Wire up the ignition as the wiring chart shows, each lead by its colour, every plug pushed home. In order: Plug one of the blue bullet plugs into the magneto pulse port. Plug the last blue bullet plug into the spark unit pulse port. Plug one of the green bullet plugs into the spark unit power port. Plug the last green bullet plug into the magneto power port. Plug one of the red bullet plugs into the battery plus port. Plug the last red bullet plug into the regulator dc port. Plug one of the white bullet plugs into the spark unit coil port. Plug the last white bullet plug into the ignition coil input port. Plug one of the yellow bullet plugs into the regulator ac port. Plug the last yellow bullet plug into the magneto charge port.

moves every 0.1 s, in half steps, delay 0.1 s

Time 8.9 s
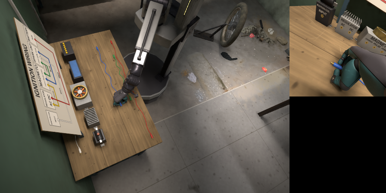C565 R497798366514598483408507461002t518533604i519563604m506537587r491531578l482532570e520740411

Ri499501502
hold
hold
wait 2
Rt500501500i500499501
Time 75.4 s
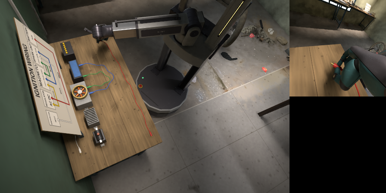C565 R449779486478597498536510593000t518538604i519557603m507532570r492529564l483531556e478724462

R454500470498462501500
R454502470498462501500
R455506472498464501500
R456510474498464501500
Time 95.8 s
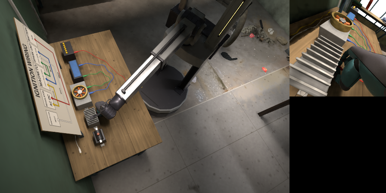C565 R461789346488597481462514592000t517538604i519557603m507532570r492528564l483531557e497733350

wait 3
Rt502510493i501493497r500500499
R498500501t499500500i500499500r500500501
Rt500499500i500501500r499500500
R497502499r500500499
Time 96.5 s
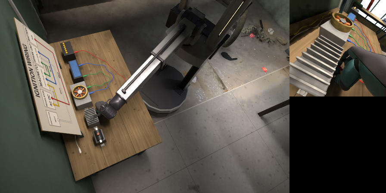C565 R461789346488597481462513591000t517538604i519557604m507532570r492528564l483531557e497733351

Rt500499499r500500499
Rt500499500i500501500
Rt500495500i499504501m500500501r500500501
Rt500495500i499505501m500500506r500500503l499501504
Ri499504501m500500508r499502509l500500506
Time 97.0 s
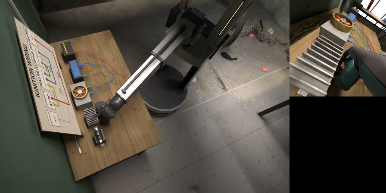C565 R461789346488597481462513591000t517534604i518561604m507532571r492528565l483531557e497733350

R501494502t501500499i500501500m499503508l500500510
R503484503t501501500m499502506r499502508l500501507
R517474506502494499500r500501503
R540466510502488499500m500501503r500501503l500501502
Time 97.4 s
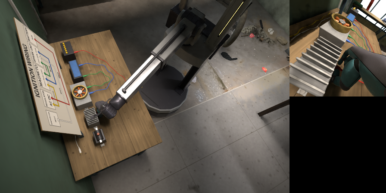C565 R461787347488597481461513591002t518532604i518564605m506534580r491531576l482532566e497732351

R564456516504478500500m500501503l500501502
R577448518505468502500m500501503l500500504
R582440512506462504500m500501503l500500503
R581434504506462504500m500501503l500500501
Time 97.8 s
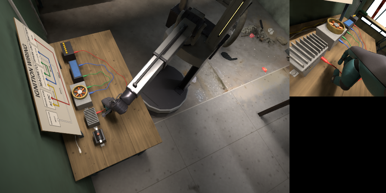C565 R473779349490598482448511585002t518532604i518564605m506535583r491531578l482533569e511725356

R583436498506462504500m500501503l500500501
R585446498506462504500m500501502
R586462501505464502500
R588482505503468503500
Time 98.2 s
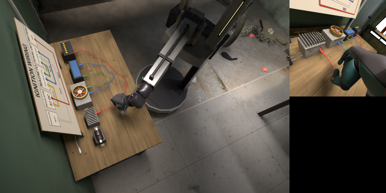C565 R493765350492598484424504565003t518532604i518564605m506536587r491532578l482532570e532715363

R566494505501478502500
R531500503
hold
hold
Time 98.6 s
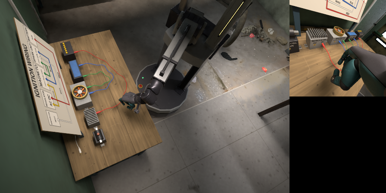C565 R505764350492598484416503555003t518532604i518564605m506536587r491532578l482532570e546713368

hold
B504502500
B513508500
B526516500
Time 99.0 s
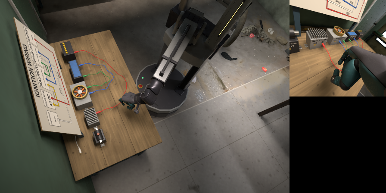C565 R504764350493598484416503555003t518532604i518564605m506536587r491532578l482532570e545713368

B538523500
B546528500
B551532500
B552533500
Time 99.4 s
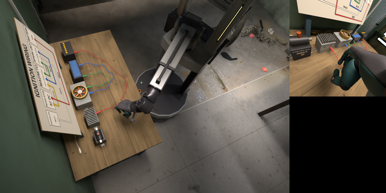C565 R499762334493598482417504555003t518532604i518564605m506536587r491532578l482532570e541713351

B549530499
B541524499
R498500507500500500500 B530517499
R500500504 B517510500
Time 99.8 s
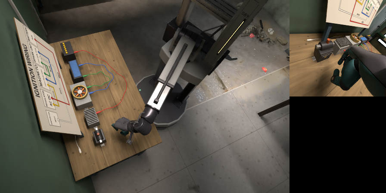C565 R496764309493598484417503555003t518532604i518564605m506536587r491532578l482532570e538714325

hold
hold
hold
hold
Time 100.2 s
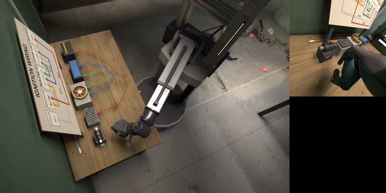C565 R496763307493598484417503555003t518532604i518564605m506536587r491532578l482532570e537714321

hold
hold
hold
R480504480504492499500
